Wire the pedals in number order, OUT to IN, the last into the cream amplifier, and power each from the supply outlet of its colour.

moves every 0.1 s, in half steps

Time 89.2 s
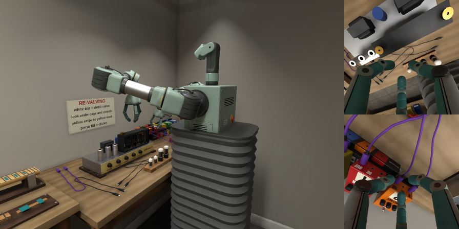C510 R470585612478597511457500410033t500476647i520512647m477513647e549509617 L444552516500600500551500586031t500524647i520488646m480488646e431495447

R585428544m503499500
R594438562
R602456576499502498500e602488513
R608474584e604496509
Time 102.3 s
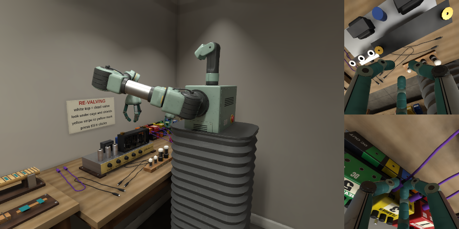C510 R491597654478597509462500408006t500486645i507508644m496508643e566518622 L444552516500600500551500586031t500524647i520488646m480488646e431495447

Rt500491502i512503503m486505504
R502494496t500491502i513503503m486504504
R503494498t500492502i514504504m487503504
R502490499i511504502m486503503
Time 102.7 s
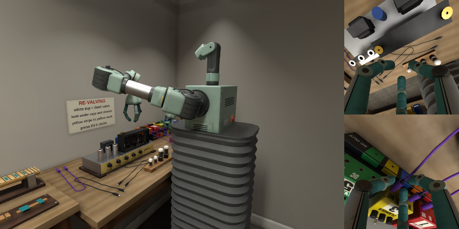C510 R491596654479597509462500407026t500476647i521511647m488511645e566518622 L444552516500600500551500586031t500524647i520488646m480488646e431495447

R502486496t500498500i504502501m486503503
R505476494i499500500m485502503
R510468490t500501499i497499499m485502502
R516454485500502500500m486500502
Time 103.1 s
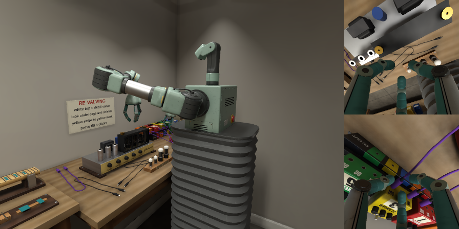C510 R492593653478597509462500407035t500476646i522512647m476513647e568516622 L444552516500600500551500586031t500524647i520488646m480488646e431495447

R527442480500504497500m491500501
R537424472498506494500m502499500
R543408468496508491500m507499499
R546396465494510485500m508499499
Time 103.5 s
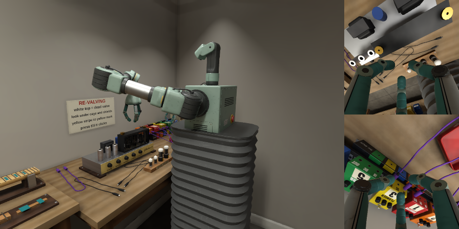C510 R498581649482598508459500409034t500476646i521512647m475513647e574510622 L444552516500600500551500586031t500524647i520488646m480488646e431495447

R545390464491512482500
R539394466491512482500
R534406469491512482500e493444488
R525426476492510486500e489454488
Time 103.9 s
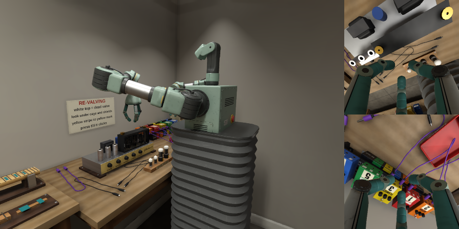C510 R505565644492600505453500412032t500476646i521512647m479512647e577501620 L444552516500600500551500586031t500524647i520488646m480488646e431495447

R520448483494508489500
R513468490
hold
hold
